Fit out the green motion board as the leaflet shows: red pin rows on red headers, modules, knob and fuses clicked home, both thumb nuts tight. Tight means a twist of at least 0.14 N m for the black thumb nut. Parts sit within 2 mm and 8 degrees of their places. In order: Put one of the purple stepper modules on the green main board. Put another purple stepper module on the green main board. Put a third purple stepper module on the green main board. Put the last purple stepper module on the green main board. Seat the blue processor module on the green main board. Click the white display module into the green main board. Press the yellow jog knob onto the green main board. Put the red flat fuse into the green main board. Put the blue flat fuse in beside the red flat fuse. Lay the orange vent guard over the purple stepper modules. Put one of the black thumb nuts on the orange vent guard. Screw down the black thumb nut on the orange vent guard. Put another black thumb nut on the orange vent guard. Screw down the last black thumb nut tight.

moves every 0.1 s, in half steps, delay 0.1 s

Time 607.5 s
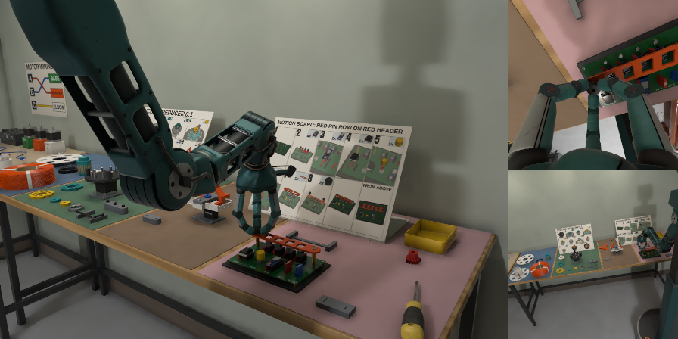C514 R504587467499600500490500400016t500483652i515508652m486508652e468537394

R500498500498540499500t500503499i496498498m504498498
R498496499498510499500t500499500i501500500m499500500
R500494497498470499500t500499500i501501500
R500494497498436499500t500498500i501501500m499501500
R501496498498416499500m498501500
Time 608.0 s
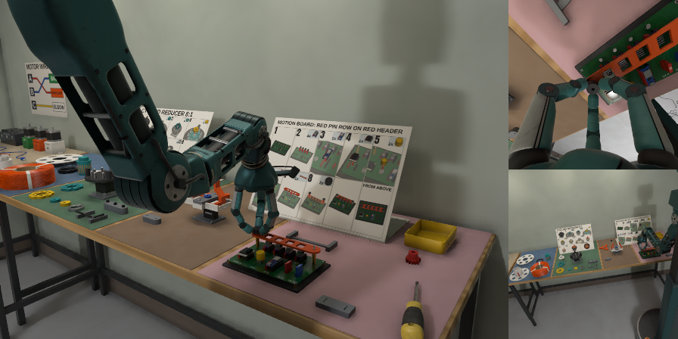C514 R504586467500600500482500402020t500481652i516509652m485509652e466538394

R501500498500406500500
R502502501499400502500t500499499
R502502501499396502500
R502500501500394500500i501501500
R500500500500394500500t500501500
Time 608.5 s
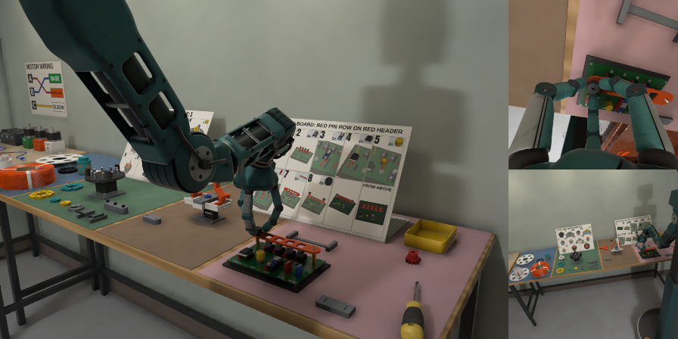C514 R504586467501600499567499426023t500479651i517510652m483510652e475532400

R500498500499398502500t500500501m499501500
R502498501499402502500i501501500
R502502501499410502500
R499504502499422502500t500502500i497499500m502499500
R499502502500452500500t500505500i496497500m503498500
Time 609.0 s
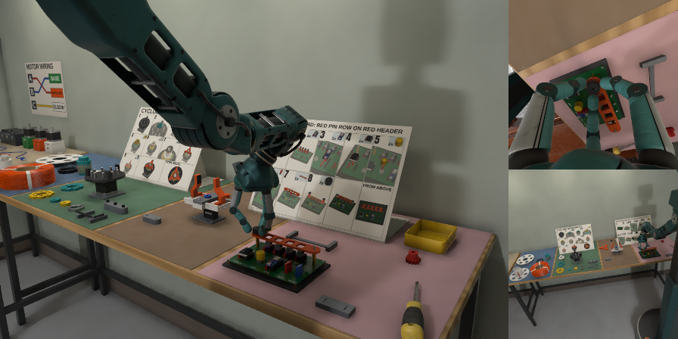C514 R504586466500600500600500506025t500479652i518511652m482510652e484519413

R500500500500486500500
R501500498500524500500t500504500i499499500m503498500
R501500498500554500500t500503498i494497497m504498498
R501500498500572500500t500507496i489494494m510494495
R500500500500580500500t500512493i483490490m515492491
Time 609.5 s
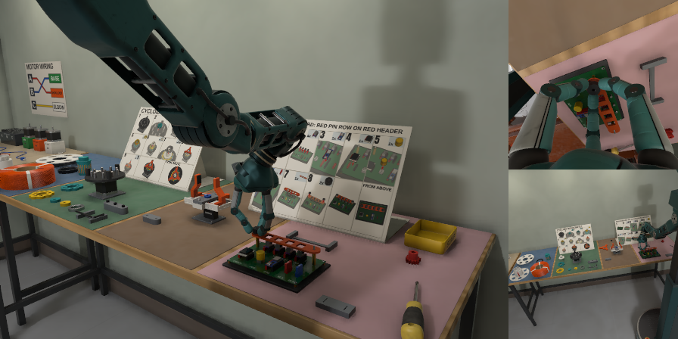C514 R504586467500600500600500494019t500483652i516509653m485509652e484518414

R500500500500586500500t500513494i483490490
R500500500501588498500t500512494m514492492
R498498499501590498500
R500498497503592500500
R501498498503590500500
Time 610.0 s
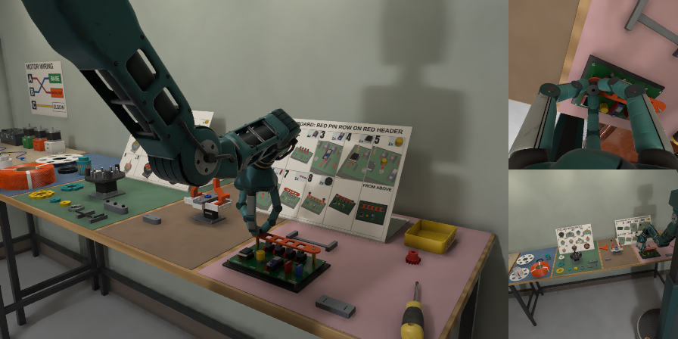C514 R504586467500600499564499424016t500483652i515508652m486508651e477530402

R501498498500588500500
R500498497500586500500
R498498499501582498500
R501498498500574497500
R501498498500564497500t500509496i488493494m510494495
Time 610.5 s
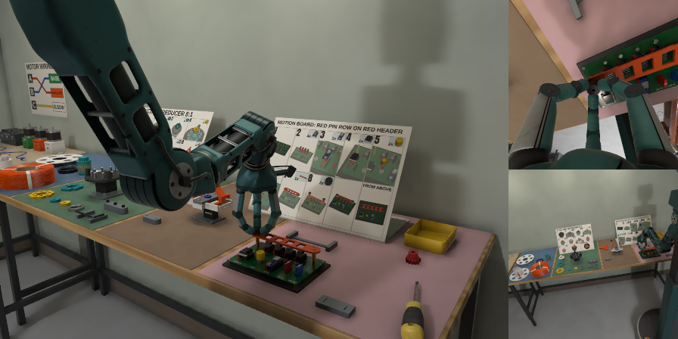C514 R504587467499600500490500400016t500483652i515508652m486508651e468537394

R498498499501540498500t500503499i496497498m504498498
R500496497500510500500t500499500i501500500m500500499
R501496498497470500500t500499500i501501500m499501500
R501494498498436499500t500499500i501501500m499501500
R500496500500416500500t500499499i502501500m499501500
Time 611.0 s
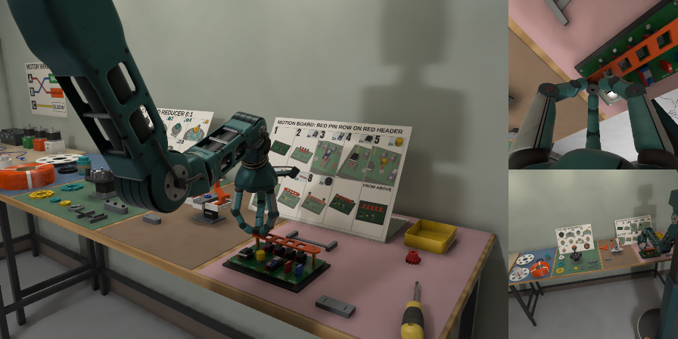C514 R504586467500600499482499402020t500481652i516509652m484509652e466537394

R498500499499406502500
R500500500499400502500
R502500501500396500500
R502500501500394500500
R502500501499394502500t500499501i501500500m498501501
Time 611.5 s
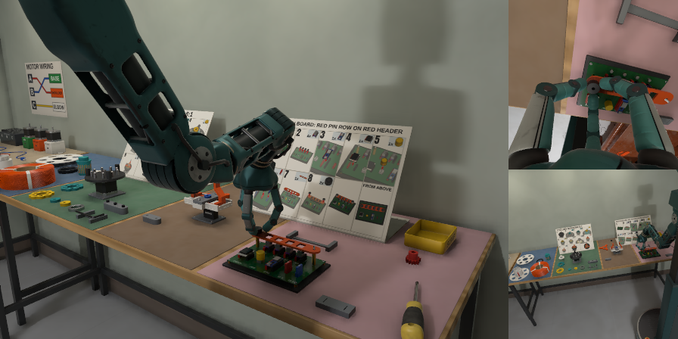C514 R504586467501600500567499426023t500480652i518510652m484509651e474532400

R502498501499398502500
R500498500499402502500m498501501
R500502500499410502500t500499500
R500504500499422502500t500503500i498499500m502499500
R499502502500452500500t500505500i496497500m504498500
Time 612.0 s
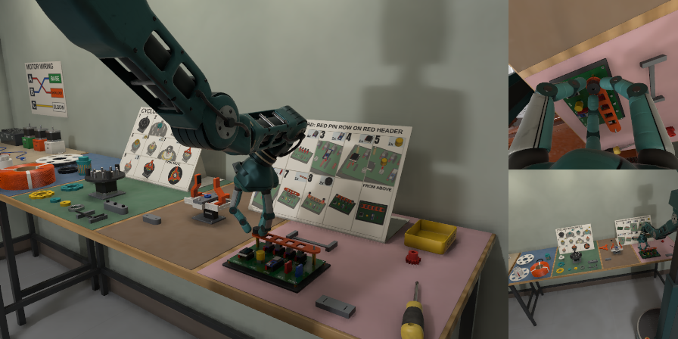C514 R504586466500600500600500506026t500479652i518511652m482510652e483519413

R500500500500482500500t500505500m504497500
R500500500t500501499i499499499m501499499
R500500500500500500500t500503498i494497497m505497497
Rt500507496i490494494m509495494
R500500500t500509496i488493493m511494494
R500500500500504500500t500508497i489493494
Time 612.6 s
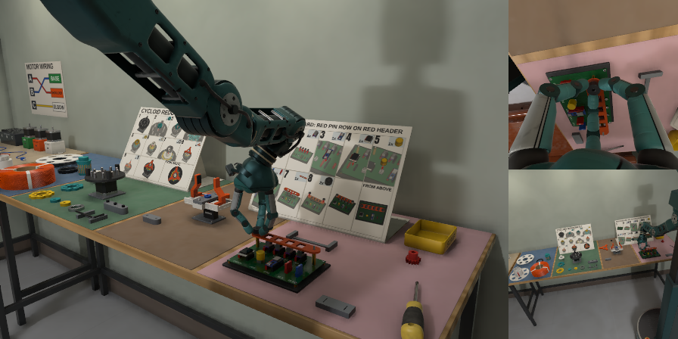C514 R504586467500600500598500521018t500483652i516509652m485508652e485514417

R500498500500528500500t500507497
R500498500500554500500
R501498498500570500500
R501498498501578498500
R500498500501584498500t500508496
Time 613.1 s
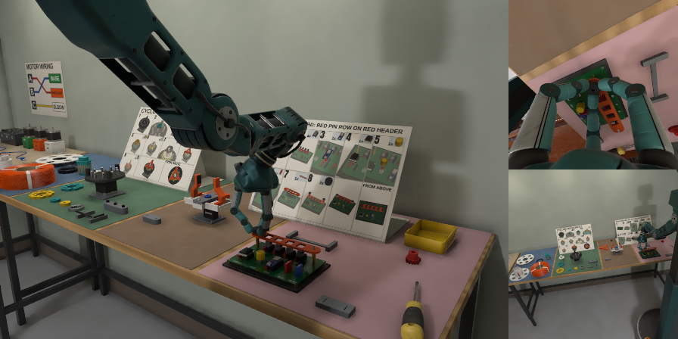C514 R504586467500600499599500487017t500484652i515509652m486508651e483520412

R500498500502588501500t500509496i487492493m512493494
R501498498502590501500t500511495i485491492m513492493
R501498498501592498500i485491491m514492492
R498498499501592498500
R500498497501590498500
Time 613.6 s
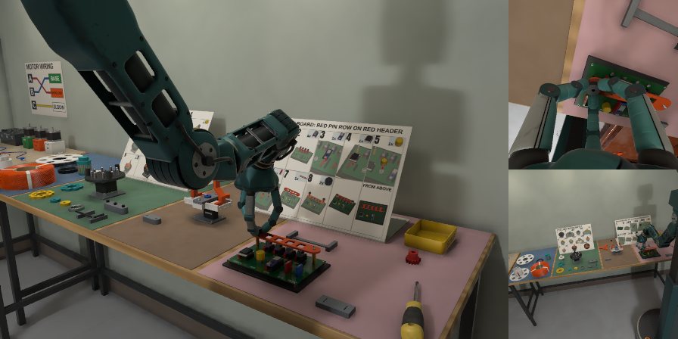C514 R504587467500600499558500419017t500484652i515509652m486508651e475532400

R500498497500586500500
R500498497500580500500
R500498497501574498500
R500498497500566497500t500509496i489493494m510494494
R501498498498542499500t500503498i496498498m504498498
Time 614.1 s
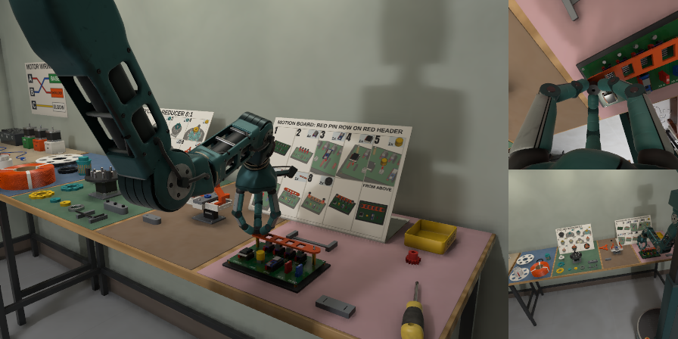C514 R504587467499600500484500401016t500483652i515509651m486508651e466537394

R501496498500510500500t500499500i501500500m499500500
R500494497498470499500t500499500i501501500
R500494497498436499500t500498500i501501500m499501500
R500496500499416502500i501501500
R500500500499406502500m499501500
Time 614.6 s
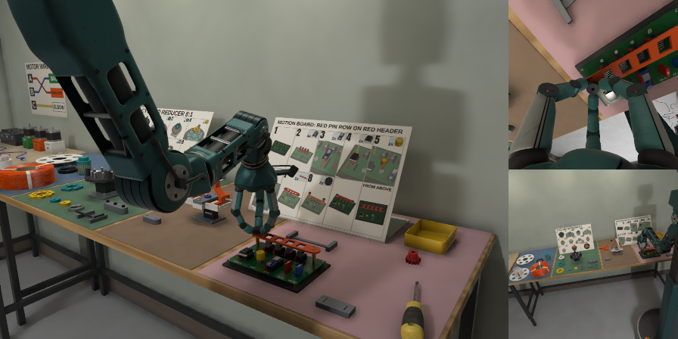C514 R504586467501600500489500401021t500481652i516509652m484509652e467537394

R500500500500398500500
R500502500500396500500
R502500501499394502500
R503500500499394502500
R502498501499398502500
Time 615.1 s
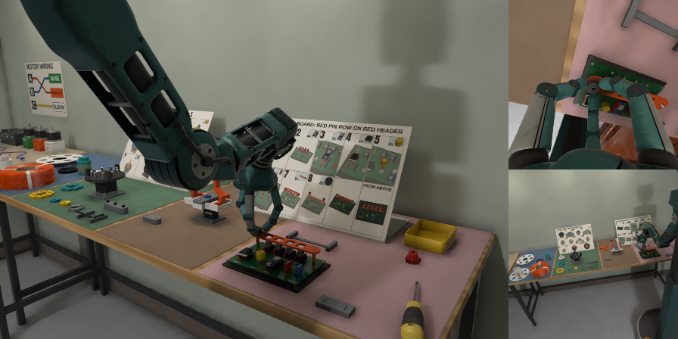C514 R504586466501600499574499433023t500480652i517510652m483510652e477530402

R500500500499402502500
R500502500500410500500t500499500
R499502502500422500500t500502501i499499501m501499501
R499502502499452502500t500504501i497498501m503498501
R500502500499486502500i501500500
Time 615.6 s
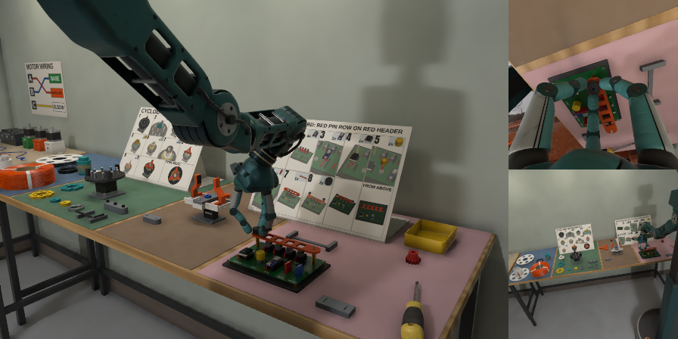C514 R504586467500600500599500513023t500480652i517510652m483510652e484516415

R500500500500524500500t500501499i497498499m503499499
R500502500501554498500t500506496i491495495m508495495
R500502500501572498500t500511494i484491492m514492491
R500500500500580500500
R500498500500584500500t500509496i488493494m511493494
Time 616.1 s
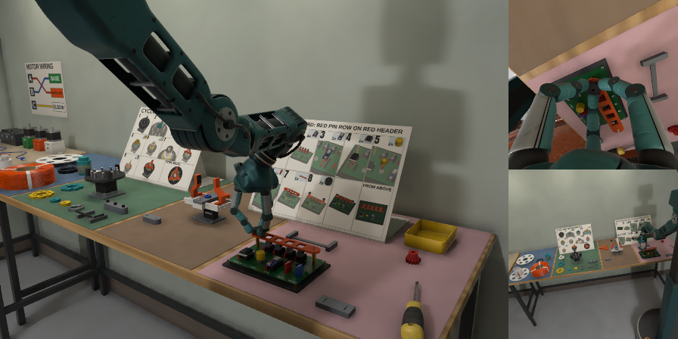C514 R504587467501600500599499487017t500483652i515509652m486508652e483521411

R501498498502588501500t500510495i486492492m513492492
R501498498503590500500t500511494i485491491m514491491
R501498498501592498500
R500498500501590498500
R500498500501588498500
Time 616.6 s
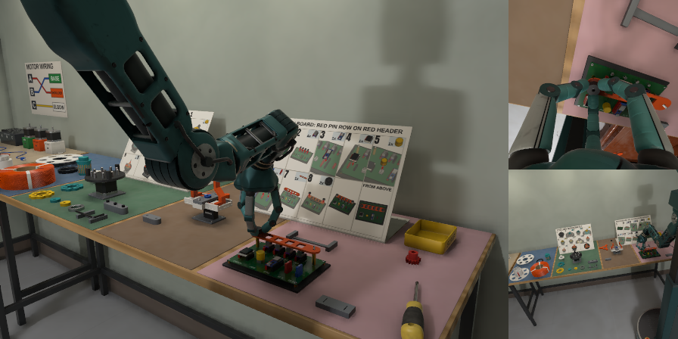C514 R504587467500600499558500418016t500483651i515509652m486508651e475532400

R500498497501586498500
R500498497500582500500
R501498498500574500500
R501496498501566498500t500509496i489493494m510493494
R500496497501542498500t500503499i496498498m504498498
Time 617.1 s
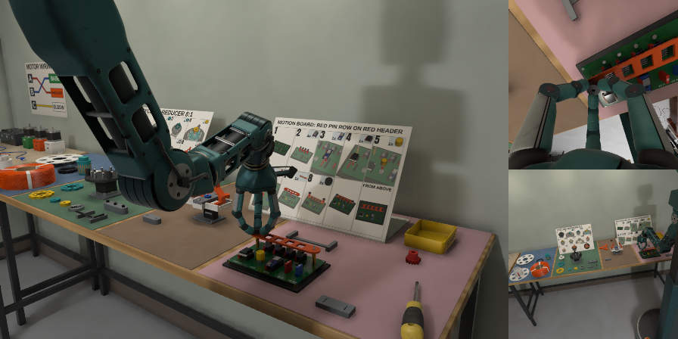C514 R504587467500600499484499401016t500483651i515508652m486508651e467537394

R500496497500510500500t500499500i501500500m499500500
R500494497498470499500t500499500i501501500
R501494498498436499500t500498500i501501500m499501500
R500496500499414502500
R500500500499406502500t500500499
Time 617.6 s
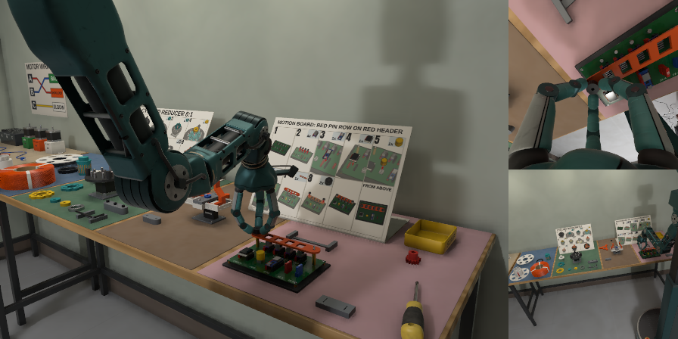C514 R504586467501600499489500401021t500480652i516509652m484509652e467537394

R500500500500400500500
R500500500499396502500
R502500501499394502500
R502500501500394503500
R500500500499398502500
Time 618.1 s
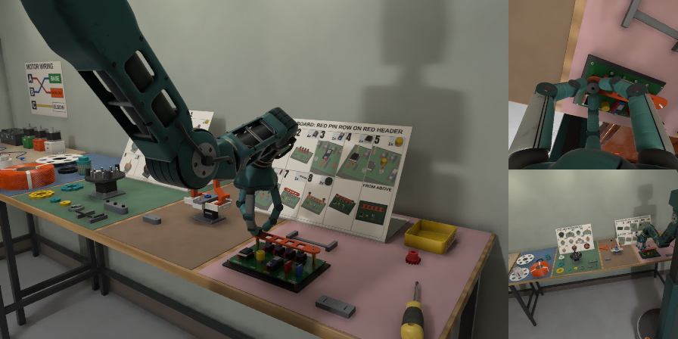C514 R504586466501600499574499433022t500480651i517510652m484509652e477530402

R500500500500402500500
R499500502500410500500
R499502502499422502500t500500501i498499500m501499500
R499502502499452502500t500502501i501500500m503498500
R500502500500482500500t500503501m503498501
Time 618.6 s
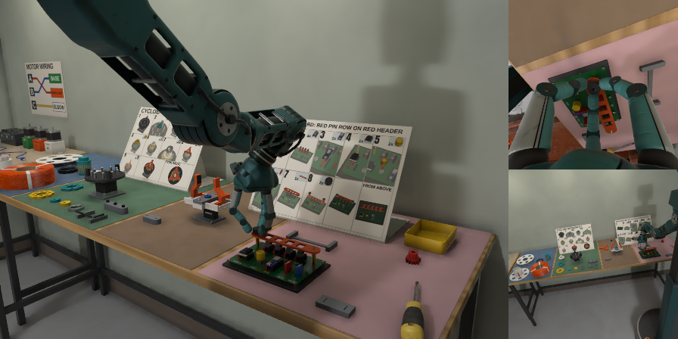C514 R504586467500600500599500513022t500480652i517510652m484509652e484516416

Rt500504500m499501500
Rt500502499i496498499m503498498
Rt500505497i490494496m509495495
Rt500504497i492495496m508495496
R502500501500504500500t500506497i491495496m510494495
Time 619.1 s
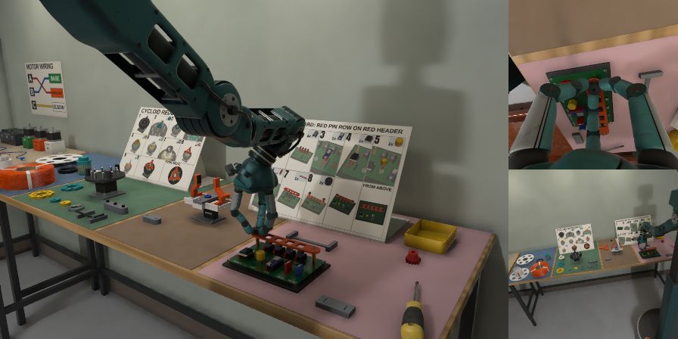C514 R504586467500600500598500521018t500483652i516509652m485509652e485514417

R500500500500528500500t500507497i490494495m511494494
R500500500500554500500
R500498500500570500500
R500498500500578500500
R501500498501584498500i489494495m511493494
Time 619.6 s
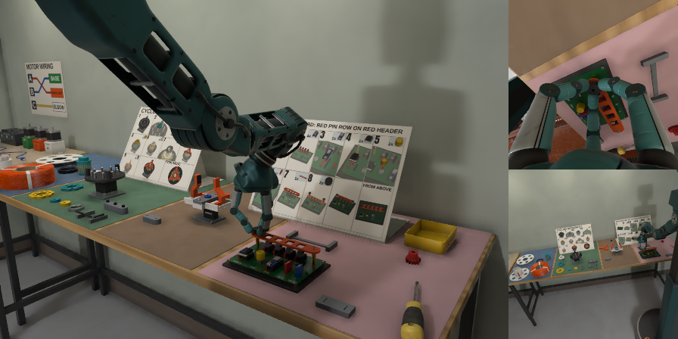C514 R504586467500600499599500487017t500484651i515509651m486508651e483520412

R501498498503588500500
R501498498502590501500t500509496i487493494m513492493
R501500498500592500500t500510495i486492492m514491492
R501498498501590498500t500511494i485492491m515491491
R500498497501588498500
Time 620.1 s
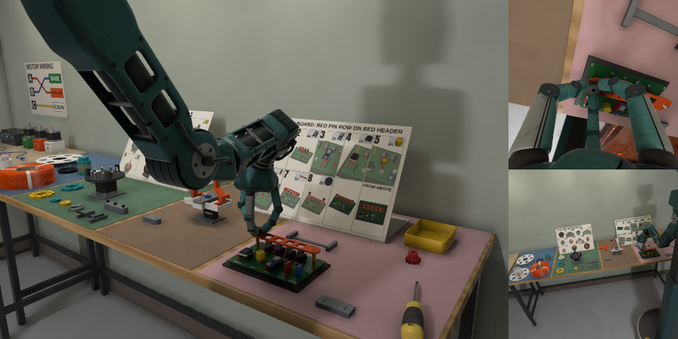C514 R504587467500600499558500418017t500484651i515509652m486508651e475532400

R500498497501586498500i485492492
R500498497500582500500m515491492
R500498497500576500500
R500498497500566497500t500508496i489494494m511493494
R500498497500540497500t500503499i496498498m504497498
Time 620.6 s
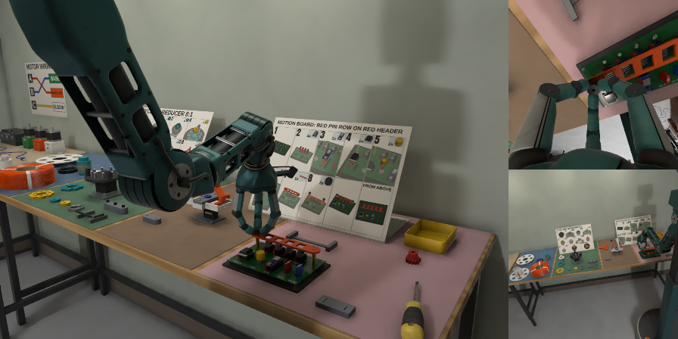C514 R504587467499600500484500401016t500484651i515509651m486508652e467537394

R500496497498510499500t500499500i501500500m499500500
R500496497498470499500t500499500m499501500
R501494498498436499500t500499500i501501500m499501500
R501496498500416500500t500500499
R501500498499406502500t500500499
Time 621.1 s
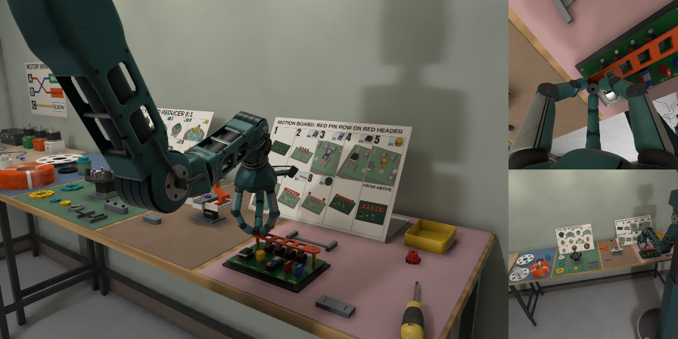C514 R504586467500600500489500401021t500481652i516509652m485509652e467537394

R500502500499400502500
R500500500500396500500
R502500501500394500500
R502500501499394502500
R502498501499398502500
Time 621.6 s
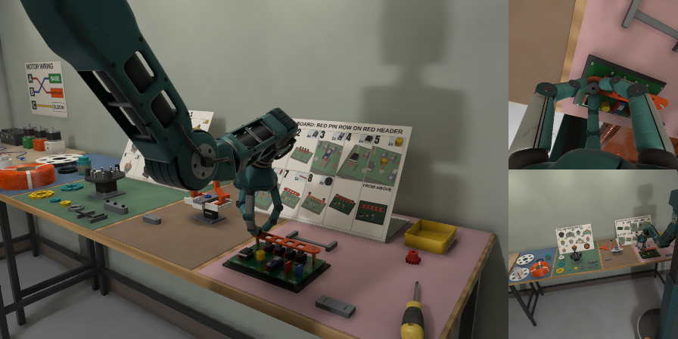C514 R504586466501600500574499433022t500481651i517510652m484509652e477530402

R502498501500402500500
R500502500500410500500
R500504500499422502500t500500501i499499500m502499500
R499502502497452500500t500502501i497498500m503498500
R499500502498486499500i501501500
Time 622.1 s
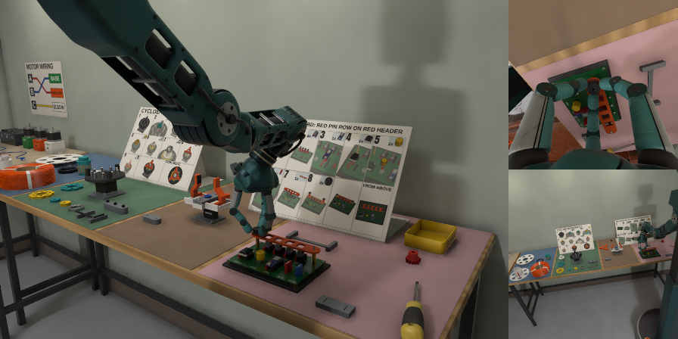C514 R504586466500600500599500513022t500481651i517510652m484509652e484516416

R500500500500524500500t500504500m499500500
R500502500500554500500t500502499i496498499m504498498
R500502500500572500500t500506496i489494495m511494494
R500500500501580498500t500511494i483490491m517490490
R500500500503584500500i486492493m515491492
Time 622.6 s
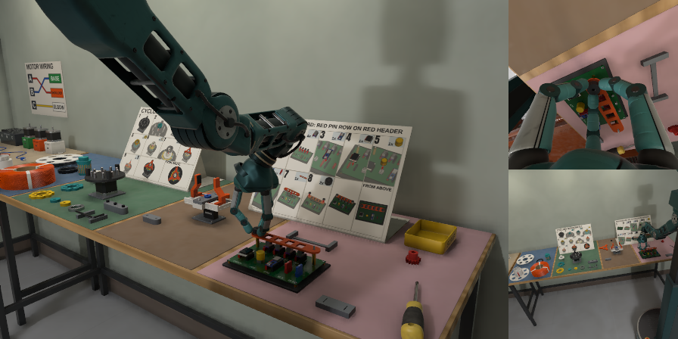C514 R504586467500600499599500487018t500483652i516509652m486508652e483520412

R500498500503588500500t500511495i485491492m516491491
R500498500500590500500
R500498500500590500500
R500498500501590498500
R500498500501590498500
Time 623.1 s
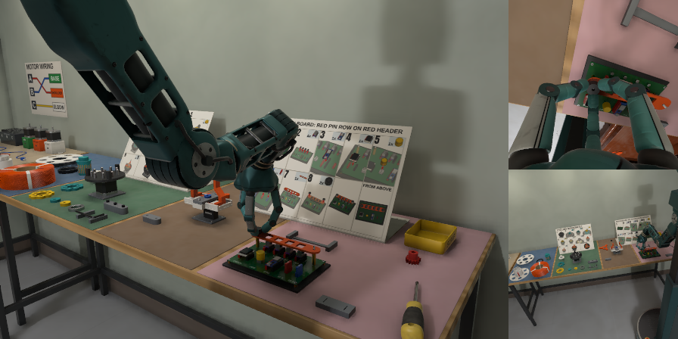C514 R504587467500600499558499419016t500483651i515509651m487508652e475532400

R500498500503586500500
R500498500503580500500
R501498498501574498500
R500498500500566500500t500509496i489493494m511493494
R500498500500540500500t500503499i496498498m504497498
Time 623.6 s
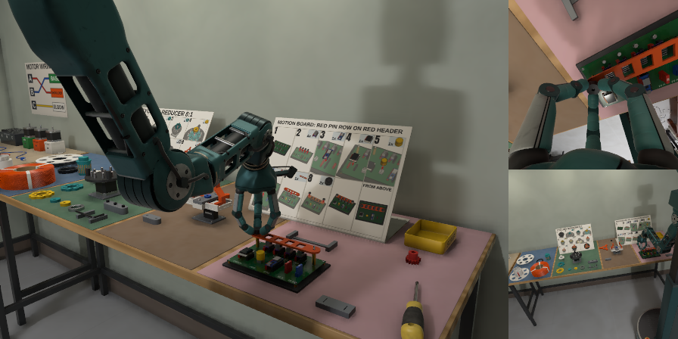C514 R504587467500600500484500401016t500483651i515509651m487508652e466537394

R501496498500510500500t500499500i501500500m499500500
R501496498498470499500t500499500
R501494498498436499500t500498500i501501500m499501500
R501496498500416500500
R498500499499406502500m500500499
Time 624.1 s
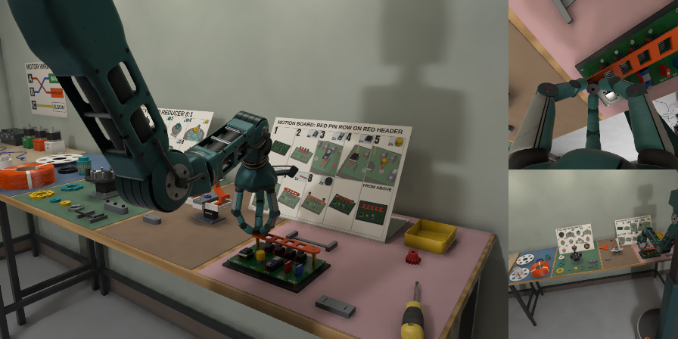C514 R504586467500600499489499401021t500481652i516509652m484509652e467537394

R500500500499400502500
R500502500499396502500
R500502500500394503500
R502500501500394503500
R502498501500396500500t500501499
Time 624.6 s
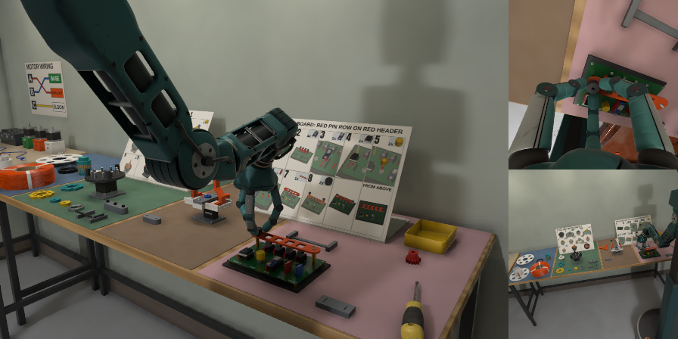C514 R504586466500600499574499432022t500480652i517510652m485509651e477530402

R499498502500402500500
R499502502499410502500m498501500
R500502500499422502500t500500501i499499500m501500501
R500502500500452500500t500502501i497498500m502499501
R500502500500482500500
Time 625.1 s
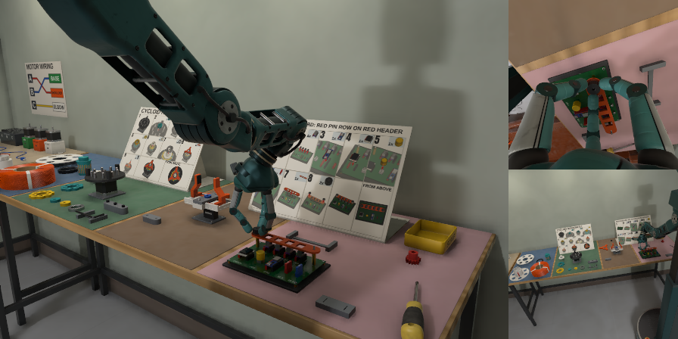C514 R504586467500600500599500513022t500481651i517510652m484509652e484516416

Rt500504500i501500500m503498500
Rt500502499i496498498m504497498
Rt500507496i489494494m511494494
Rt500510495i484491492m515492491
R500500500500504500500t500507496i488493494m511494493
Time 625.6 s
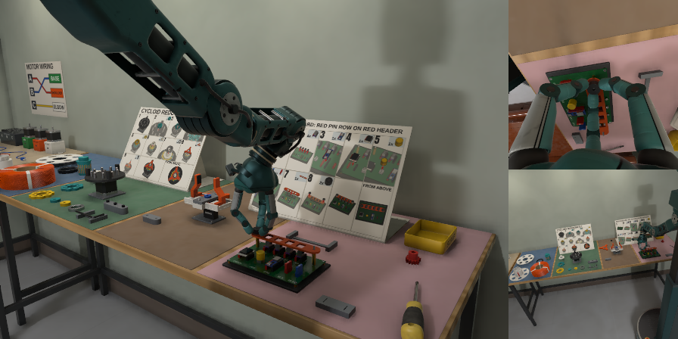C514 R504586467500600500598500521018t500483652i516509652m486508652e485514417

R500500500500528500500t500507497m511494494
R500500500500554500500i489494495
R500500500500572500500
R500500500500578500500t500508496i488493494m512493493
R500500500501584498500t500509496i487493493m513493493
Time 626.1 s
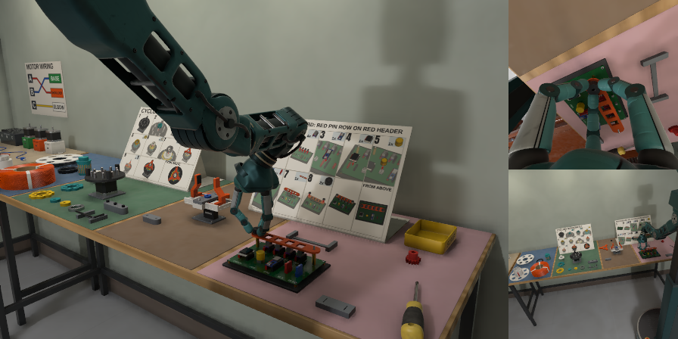C514 R504587467500600500599500487017t500483651i515509652m486508652e483520412

R500500500501588498500i486492493m514492493
R500498500500590500500t500511495i485491492m516491491
R501500498502590501500
R501500498503590500500
R498498499501590498500
